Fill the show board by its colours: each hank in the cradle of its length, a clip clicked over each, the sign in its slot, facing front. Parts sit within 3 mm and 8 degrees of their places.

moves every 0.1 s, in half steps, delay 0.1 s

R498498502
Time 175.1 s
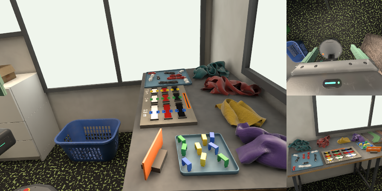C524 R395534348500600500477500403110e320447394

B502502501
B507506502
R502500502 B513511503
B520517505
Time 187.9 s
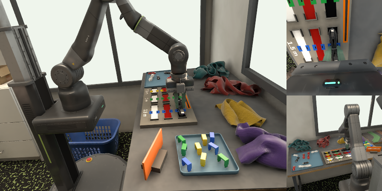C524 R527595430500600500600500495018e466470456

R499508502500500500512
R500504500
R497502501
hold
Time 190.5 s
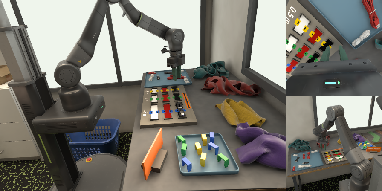C524 R535587498500600500569500572030e463470490

R511500604500462500500
R510500600503464499500
R510502593503464499500
R508502582500466500500
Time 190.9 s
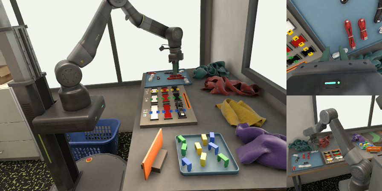C524 R538587524500600500543500590030e464475502

R507504569500470500500
R505504549503476499500
R502504530502482501500
R500500517500490500500
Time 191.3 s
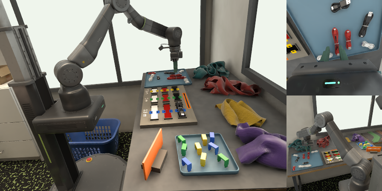C524 R540588538500600500522500597030e465480510

R499500508500494500500
hold
hold
hold
hold
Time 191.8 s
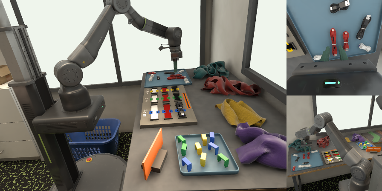C524 R540589539500600500518501598030e466481512

hold
R497496497
hold
R499498497
hold
R499498497
R499500497
R499508497
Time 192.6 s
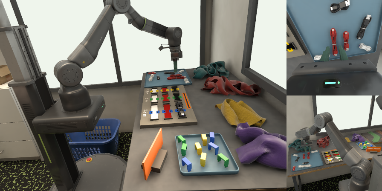C524 R540589539500600500518500598030e466481511

R501518498
R503532499
R503540499
R501538498
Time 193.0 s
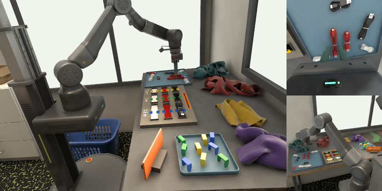C524 R540592539500600500518500598030e467484512

R499530497501500498470
R497518497
hold
R498498499
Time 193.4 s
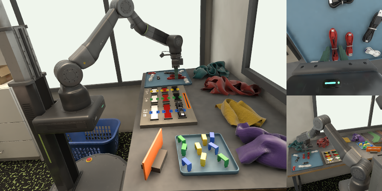C524 R541600539500600500518500598030e470487514

R498498499
hold
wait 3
R497484497
R496468492500504500500
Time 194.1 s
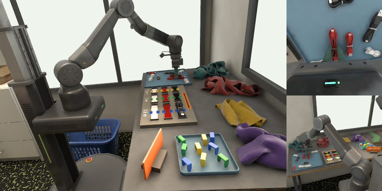C524 R541600539500600500518500598018e470487514

R493452474500512500500
R486448452500522500500
R478456426500530500500
R473472405500534500500
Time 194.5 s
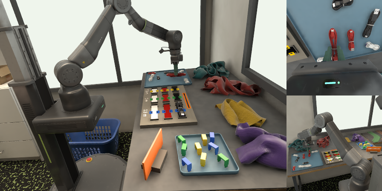C524 R539591534500600500527500596018e466480509

R472486396500536500500
R472496396500538500500
R472498396500538500500
R470498395500536500500
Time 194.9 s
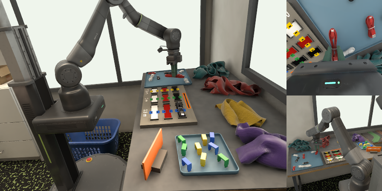C524 R533588512500600500553500585018e462471497

R470498395500536500500
R470498395499536502500
R472498396499536502500
R472500396498536499500
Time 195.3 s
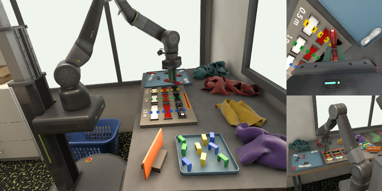C524 R527588489500600501574500567018e459466486

R470498395498536499500
R470498395500536500500
R472498396500536500500
R472500396498536499500
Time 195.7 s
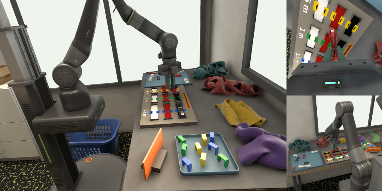C524 R522588468500600500589500547018e457463474

R471502400497536501500
R473504407499536502500
R477506419500534500500
R481508431498530499500
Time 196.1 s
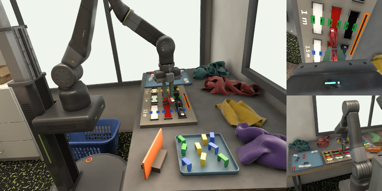C524 R515588443500600500599500517018e456462464

R486508450498524499500
R491508467500518500500
R494504483500510500500
R496502492500504500500
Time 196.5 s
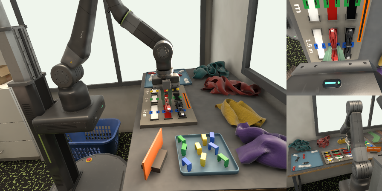C524 R512591431500600500600500497018e456463457

hold
hold
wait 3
R499498504
hold
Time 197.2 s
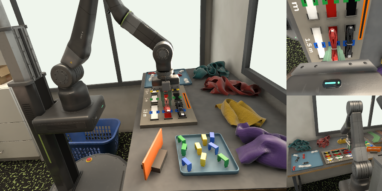C524 R512591430500600500600500495018e457463457

hold
hold
R497506501
R498512499
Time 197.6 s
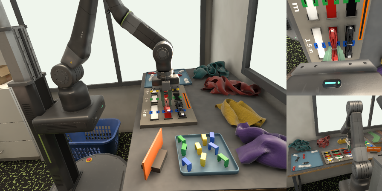C524 R512591431500600500600500496018e457463457

R498516499500502500500
R498514499
R497512501
R499510502
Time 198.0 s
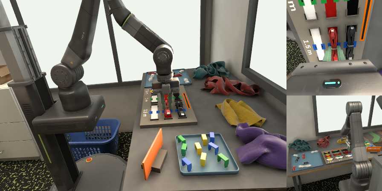C524 R512594430500600500600500495018e459464457

R500508500
R498506499498500499512
R498504499
R499502502
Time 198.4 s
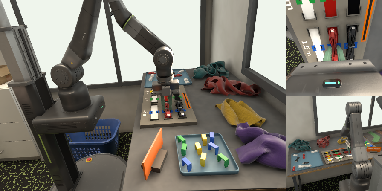C524 R512597430500600500600500495018e460465456

hold
R497500501
hold
hold
hold
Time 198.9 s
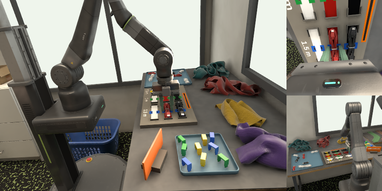C524 R512597431500600500600500495030e461466457

hold
R498484499
R500470504500498500500
R503458520500490500500
R508456543500480500500
R516466572501472498500
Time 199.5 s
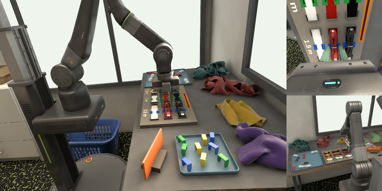C524 R512593431500600500600500496030e457463458

R521480593500468500500
R524492603500466500500
R523498606502464501500
R523498606502464501500
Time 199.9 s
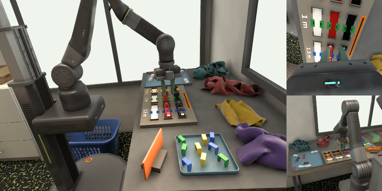C524 R517587451500600499598500521030e455461468

R523498606500466500500
R523498606501466498500
R523500604503466499500
R523500604502466501500
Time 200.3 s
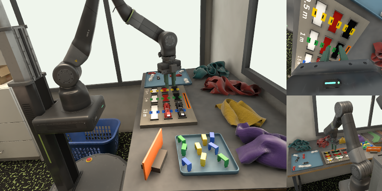C524 R523587475500600499588500547030e457463479

R523498604500466500500
R523498604500464500500
R523498604501464498500
R523500604503466499500
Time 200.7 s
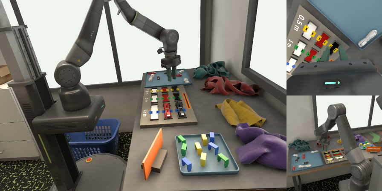C524 R528587499500600499572501569030e459467491

R523498604502466501500
R523498604500466500500
R523500604501466498500
R523500600502466501500
